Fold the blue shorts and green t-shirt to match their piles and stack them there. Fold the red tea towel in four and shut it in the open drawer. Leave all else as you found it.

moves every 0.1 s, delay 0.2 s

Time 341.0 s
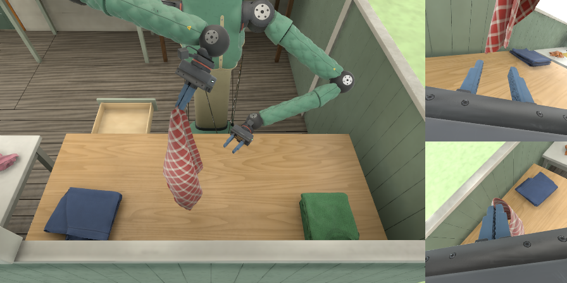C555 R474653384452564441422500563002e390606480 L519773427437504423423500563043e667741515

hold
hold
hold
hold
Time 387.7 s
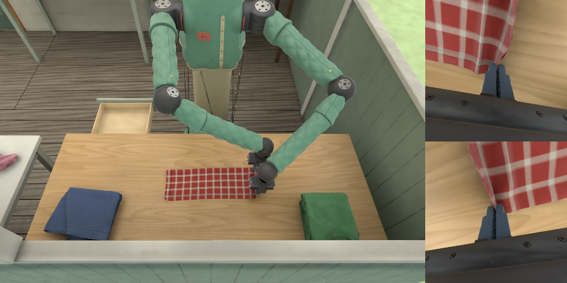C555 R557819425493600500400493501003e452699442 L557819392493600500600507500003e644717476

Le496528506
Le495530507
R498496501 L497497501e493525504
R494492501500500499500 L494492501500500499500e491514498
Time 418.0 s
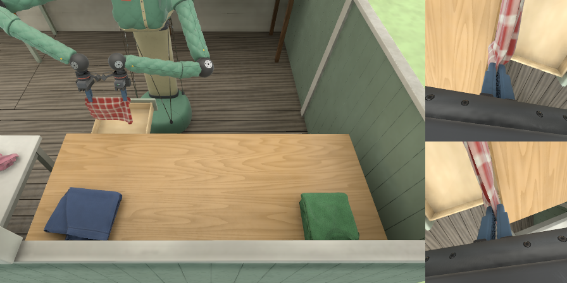C555 R331775507501595469502469405005e225678577 L378775509500595469499531595003e487767573

hold
hold
hold
hold
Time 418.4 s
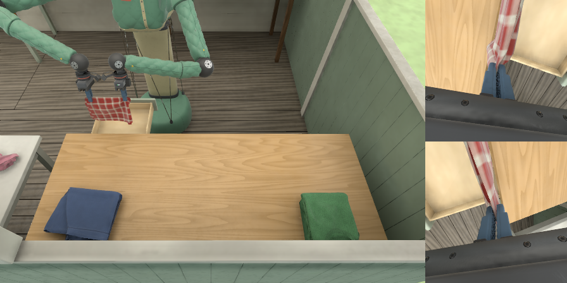C555 R331775507501595469502469405005e225678577 L378775509500595469499531595003e487767573

hold
R501506500 L501506500
R500515499 L501515499
R500525497 L501525497
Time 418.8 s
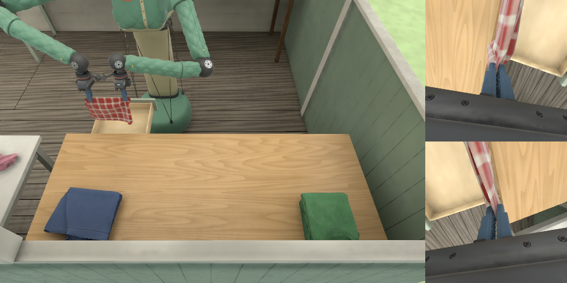C555 R331776507501595469502469405005e226678577 L378776509500595469499531595003e487767573

R500530496 L501529495
R500532495e512517488 L501531495
R500531495 L501531495
R501528494 L501528494
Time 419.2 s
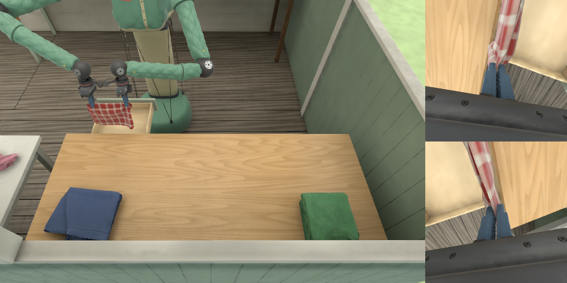C555 R331789505501595470502470405005e228685574 L378789507500595469498531595003e487771577

R501526494 L501526494
R500525493499500500500 L501526493
R500523491 L501524491499500500500
R501521491498500500500e512513490 L501521491
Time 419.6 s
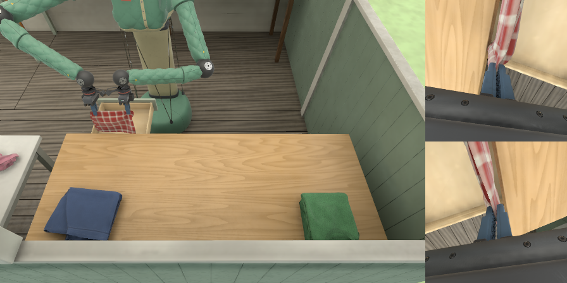C555 R331801502501595469502469405005e231691572 L378801504500595469499531595003e487774579

R501520492 L502520492498500500500
R501519496 L502519496
R501518500498501501500 L502518500498500500500
R500515506 L501515506498500500500
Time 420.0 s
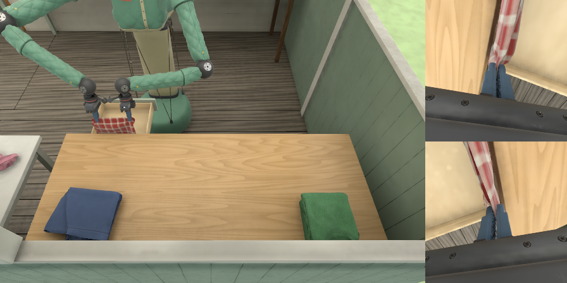C555 R331811498501595468502468405005e234696569 L378811500500595468499532595003e486777581

R500514513498500500500 L501513512498500500500
R500513516497500500500 L501513515497500500500
R500513517497500500500 L501514517
R501514518498500500500e502512500 L501514517498500500500
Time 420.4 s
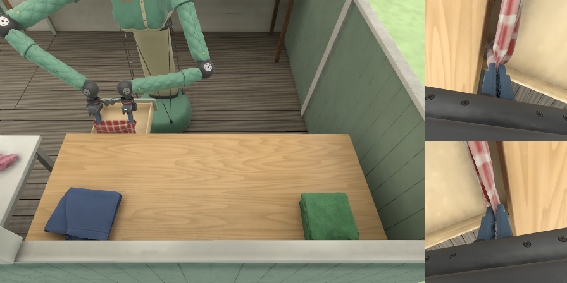C555 R331818502501594465501465406005e233701570 L378818504500594465499535594003e488780585

R500514518498500500500e502511500 L501514518497500500500
R500514518497500500500 L501515519
R500514520497500500500 L501515519498500500500
R500515520497500501500 L501515520497500500500
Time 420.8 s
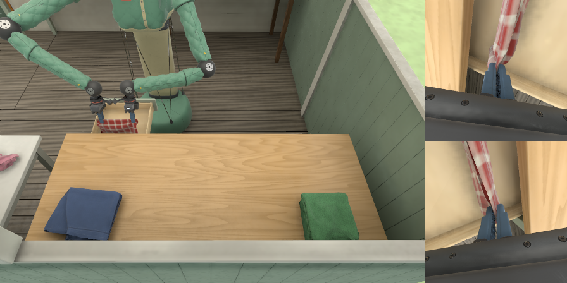C555 R331824509501592462501462408005e232706572 L378824511500592462499538592003e490784590

R500516519 L501515520
R501516519498500500500 L501516519498500499500
R501516519498500500500 L501517518498499500500
R500517518498500500500 L501517518498500500500
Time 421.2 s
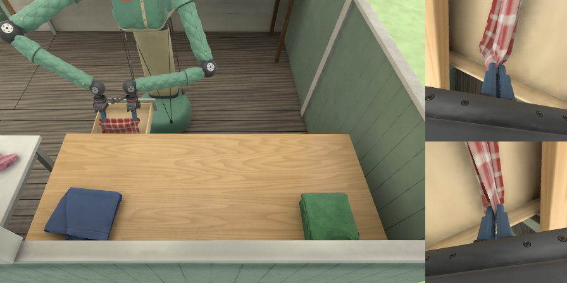C555 R331832518501591459502459409005e231712575 L378832519500591459499541591003e492787596

R500517517498500500500e503514501 L501517517498500500500
R500515516 L501515515
R501513513499500500500 L501513513499500500500
R501512512498500500500 L501512513499500500500
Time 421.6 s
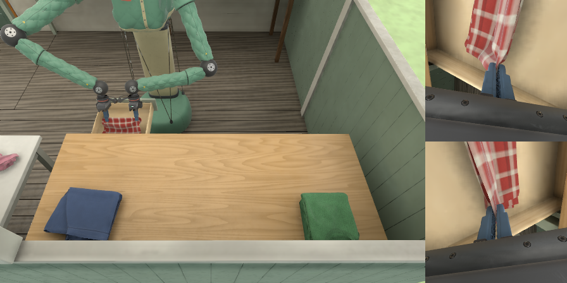C555 R331839525501590457501457410005e230718576 L378839526500590456498544590003e493791601

R500510511 L501511511498500500500
R500507509 L501508508
R500504506 L501505505
R501502503
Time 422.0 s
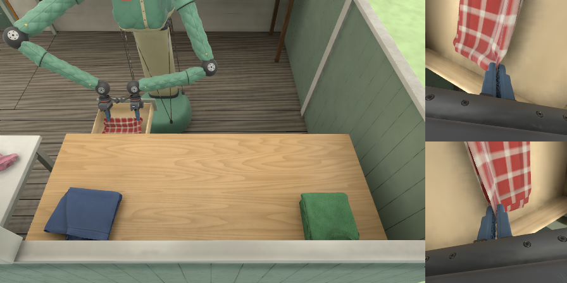C555 R331844529501589455502455411005e230722578 L378844531500589455499545589003e494793605

hold
hold
hold
hold
R500497504501500501500 L501498505501500500500
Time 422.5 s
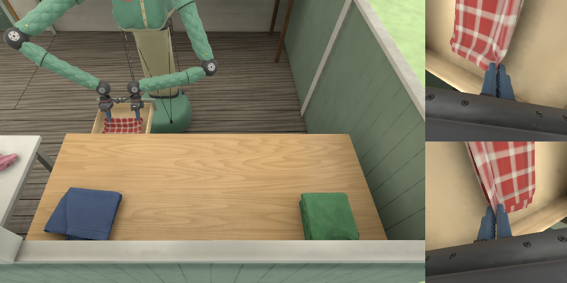C555 R331845529501589455501455411005e230723578 L378845531500589455499545589003e494793605

R500497508503500501500 L501497508503500500500
R501496512505500500500 L501497511506500500500
R501497514507500500500 L501497514507500500500
R500498515508500500500e504492494 L501497516507500500500
R500499515508500500500 L501499516508500500500
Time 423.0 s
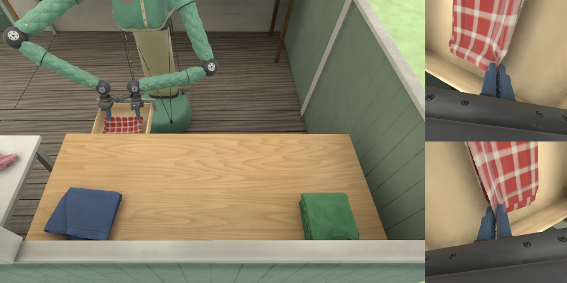C555 R331844533501592460502460408005e230721578 L378844534500592460499540592003e494793605

R500500516508500501500 L501501515508500500500
R500503516508500501500 L501503516508500500500
R500504515507500500500 L501504514507500500500
R501505513506501500500 L501505512506500499500
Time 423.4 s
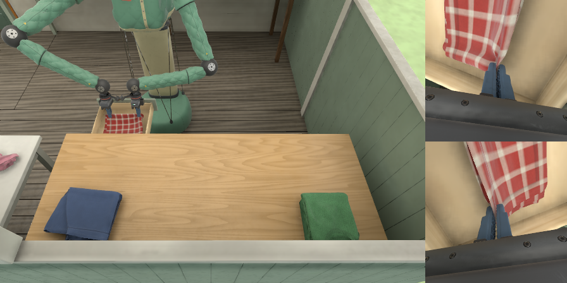C555 R330845539500596471502471404005e230719577 L378845541500596471498529596003e494794606

R501506510504500500500 L501506509504500499500
R500506506502500500500 L501505507503500500500
R500503503501500500500 L501503504
hold
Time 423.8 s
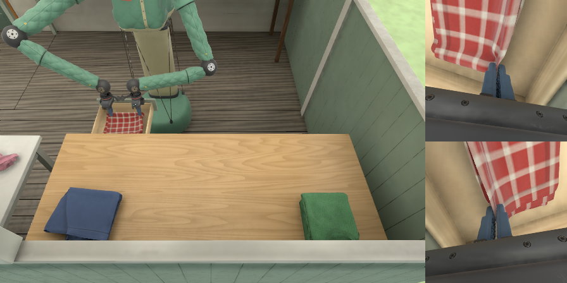C555 R330848543501598478502478402005e231720577 L378848545501598478499522598003e493795607

hold
hold
R500498501500500501509 L501498501500500500510
L501498501500500500503
R501498501500500500510 L501499501500500500507
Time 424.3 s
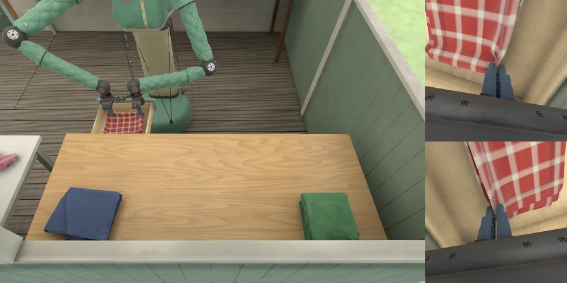C555 R330848544501598479502479402005e231720576 L377848546500598479499521598003e493795608

R501499502500500500505
hold
hold
R501498501500500500497 L501498501
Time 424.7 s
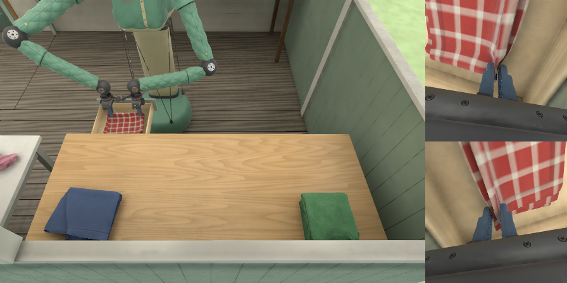C555 R330848544500598479502479402015e231720576 L378848546500598480499520598011e493795608

hold
R501498501500500500511 L501499502499500500507
R500499502
R500498504500500500513 L501498504500500500500
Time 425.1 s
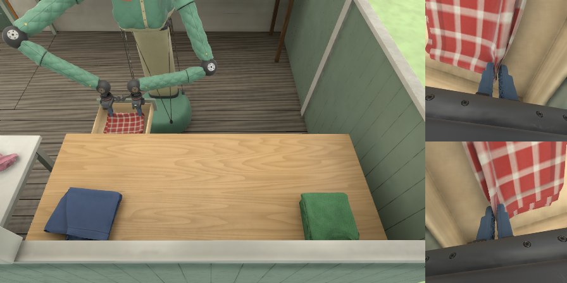C555 R330848544500598479502479402007e231720576 L378848546500598479499521598018e493795608

R501497507 L500497507
R501496510 L500496510500500500504e500499499
R501495512 L501495512e501498499
R501492512 L501492512
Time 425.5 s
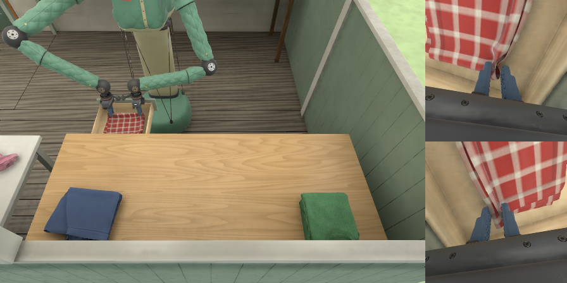C555 R330848546500598479502479402020e230720577 L377848548500598479499521598022e494795608

R500489511499500500500 L501490511499500500500
R500485510498500500503e496494502 L501485509498500500500
R501481508497500500503e496491501 L501481508498500500500
R501476507498500501503 L500476507498500500500
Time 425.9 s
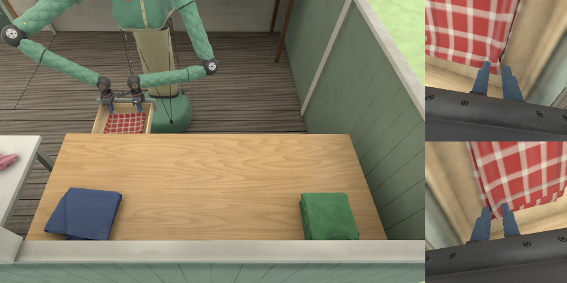C555 R330844550501598479502479402020e227719579 L378845552500598478499522598022e495795609

R500474507498500501503 L500474507498500500500
R501472507498500500503 L500472506498500500500
R501470507498500500503 L501470506498500500500
R501471505498500500500 L501471506498500500500
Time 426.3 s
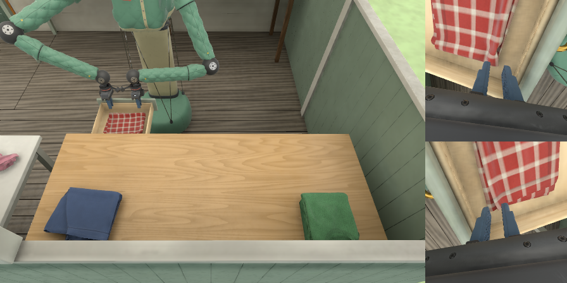C555 R330835553500597475502475403021e224714582 L377835555500597475499525597022e496794608

R501474503e496487501 L501475504
R501483503499500500500e499490499 L501483502499500500500
R501492502 L501492501
L501497501
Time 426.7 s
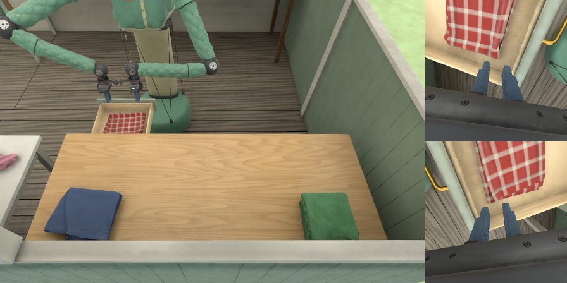C555 R330824555500596473502473404023e221709583 L377824557500596473499527596022e496792606

hold
hold
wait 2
R501498509496500500496 L506497501499500500500
R501498518492500500490 L513495500497500500500
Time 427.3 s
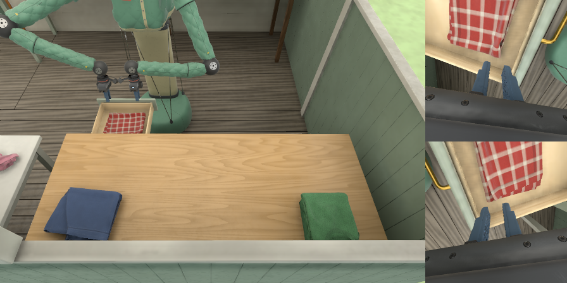C555 R330823555500596473502473404023e221709583 L377823557500596473499527596022e496792606

R501499526488500500500 L521493499495500500500
R501500531485500500487 L526492498494500500500
R501501530483500500500 L528492497494500500500
R501503527483500500500 L530492496494500500500
